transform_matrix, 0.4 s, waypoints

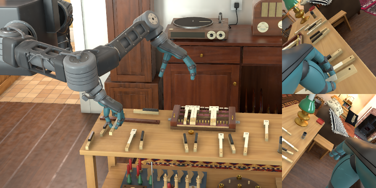R 587 -60 406, 0 0 -100, 100 0 0, 96, tips 15 -12 123, 21 106 124, 4 106 125, -13 107 122. L 285 133 83, 0 -1 -100, -100 -2 0, 8, tips 15 -34 124, 24 -57 125, 6 -58 125, -10 -40 59. Base. Camera 768 -1673 1019, -18 90 -39, 98 18 -4
right matrix: 0.000 1.000 0.000 0.587 1.000 0.000 0.000 -0.060 0.000 0.000 -1.000 0.406; gripper: 0.096; thumb: 0.015 -0.012 0.123; index: 0.021 0.106 0.124; middle: 0.004 0.106 0.125; ring: -0.013 0.107 0.122
left matrix: 0.019 -1.000 0.001 0.285 -1.000 -0.019 -0.007 0.133 0.007 0.000 -1.000 0.083; gripper: 0.008; thumb: 0.015 -0.034 0.124; index: 0.024 -0.057 0.125; middle: 0.006 -0.058 0.125; ring: -0.010 -0.040 0.059
base: 0.000 0.000 0.000

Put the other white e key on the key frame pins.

left matrix: 0.018 -1.000 0.013 0.362 -1.000 -0.018 -0.006 0.196 0.006 -0.013 -1.000 0.095; gripper: 0.000; thumb: 0.017 -0.049 0.119; index: 0.023 -0.050 0.123; middle: 0.005 -0.051 0.122; ring: -0.010 -0.042 0.056
